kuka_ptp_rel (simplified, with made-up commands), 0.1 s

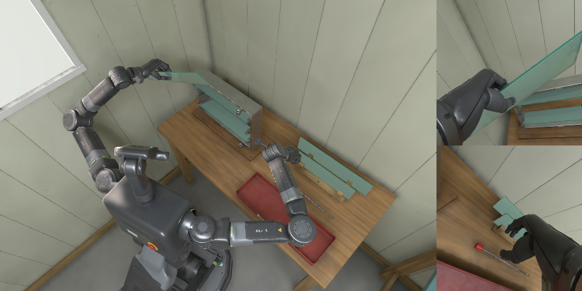R joints 95 65 -80 109 55 -85 59, 540 -358 150, -4 -13 -99, 95 -31 0, 40, tips 15 19 125, 24 76 127, 6 73 126, -10 39 69, -21 39 60. L joints 128 64 -80 104 82 -58 50, 556 238 454, 44 -39 -81, -88 1 -48, 0, tips 15 -37 124, 20 -53 125, 4 -51 126, -12 -50 120, -27 -48 109. Torso joints 186. Base. Camera -104 -483 1260, 44 35 -83, 49 -87 -10

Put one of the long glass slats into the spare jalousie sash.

R: GRIP(91.4)
R: SET_thumb({thumb_x -0.1, thumb_y -7.6, thumb_z -1.1})
R: SET_index({index_x -0.9, index_y 5.0, index_z -1.4})
R: SET_middle({middle_x -1.0, middle_y 9.5, middle_z -1.6})
R: SET_ring({ring_x -0.9, ring_y 33.2, ring_z 15.4})
R: SET_little({little_x -3.8, little_y 22.5, little_z 20.9})
